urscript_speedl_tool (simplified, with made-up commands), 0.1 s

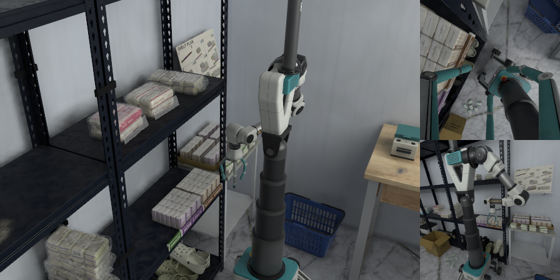R 119 1344 1964, 0 100 0, 88 1 -47, 86, tips 0 -54 200, 41 24 199, -41 24 199. Base. Camera 2117, 0 49 87, 100 0 0

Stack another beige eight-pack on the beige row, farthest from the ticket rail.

speedl(in_tool([0.094, 0.000, 0.000, 0.00, 0.00, 0.00]), a=5)
rq_move(129)
set_thumb([0.000, 0.014, 0.000])
set_index([0.021, 0.010, -0.006])
set_middle([0.000, 0.000, 0.000])
set_base([0.000, 0.000, 0.00])
